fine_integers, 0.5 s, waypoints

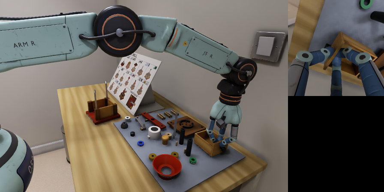R 670 -188 65, 0 1 -100, 3 100 1, 0, tips 0 -11 146, 5 4 145, -5 4 146. Base. Camera 210 -494 428, 43 81 -39, 89 -46 3
67030,-18795,6474,-399,-31387,-92,18,0,-1136,14595,545,397,14517,-467,403,14556,0,0,0

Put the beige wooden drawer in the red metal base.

65692,-16908,17250,-1596,-31281,-33,2825,0,1365,12986,-2257,-1328,11948,2290,-1350,11895,-6,0,0
